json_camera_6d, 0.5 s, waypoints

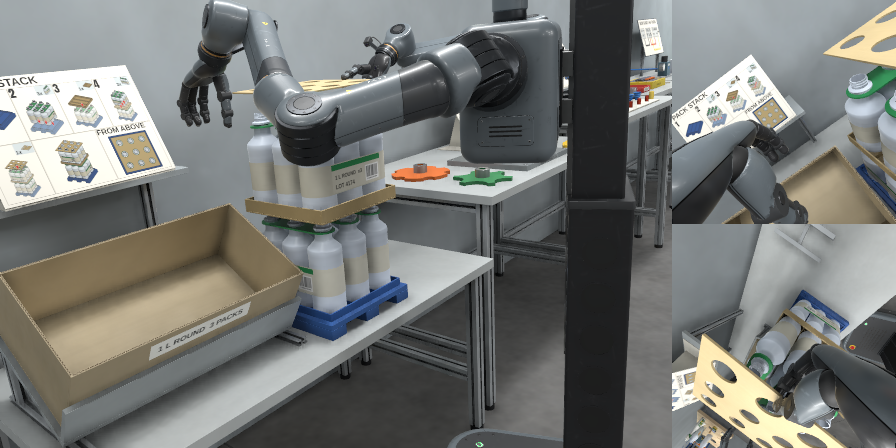R 26 -380 1628, -75 19 -64, 1 96 27, 0, tips 17 40 123, 24 55 125, 6 54 124, -14 43 56. L -254 -220 1284, 10 93 35, 74 17 -65, 69, tips 17 -4 124, 27 -89 124, 6 -90 125, -16 -89 121. Base. Camera 669, -9 -96 -28
{"right": {"position": [0.026, -0.380, 1.628], "rotation": [-0.667, -0.198, 0.718, 0.008, 0.962, 0.273], "gripper": 0.000, "thumb": [0.017, 0.040, 0.123], "index": [0.024, 0.055, 0.125], "middle": [0.006, 0.054, 0.124], "ring": [-0.014, 0.043, 0.056]}, "left": {"position": [-0.254, -0.220, 1.284], "rotation": [0.666, -0.325, 0.672, 0.740, 0.171, -0.651], "gripper": 0.069, "thumb": [0.017, -0.004, 0.124], "index": [0.027, -0.089, 0.124], "middle": [0.006, -0.090, 0.125], "ring": [-0.016, -0.089, 0.121]}, "base": [0.000, 0.000, 0.000]}

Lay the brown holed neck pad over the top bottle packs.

{"right": {"position": [0.023, -0.342, 1.587], "rotation": [-0.733, -0.173, 0.658, 0.013, 0.963, 0.268], "gripper": 0.000, "thumb": [0.021, 0.068, 0.110], "index": [0.023, 0.040, 0.118], "middle": [0.006, 0.042, 0.117], "ring": [-0.013, 0.042, 0.056]}, "left": {"position": [-0.255, -0.219, 1.284], "rotation": [0.666, -0.323, 0.672, 0.740, 0.175, -0.649], "gripper": 0.069, "thumb": [0.017, -0.004, 0.124], "index": [0.027, -0.090, 0.124], "middle": [0.006, -0.089, 0.124], "ring": [-0.016, -0.089, 0.121]}, "base": [0.000, 0.000, 0.000]}
